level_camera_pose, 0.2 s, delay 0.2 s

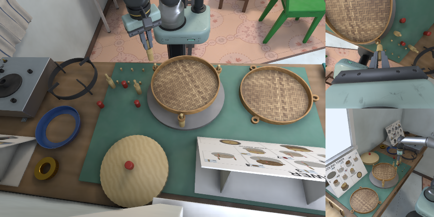R -104 447 492, 0 100 0, -90 0 -43, 9. Camera 668, -10 88 46, 99 11 0
R474612373500600500410500457009

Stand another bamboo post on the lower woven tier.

R477615372500600500409500458000
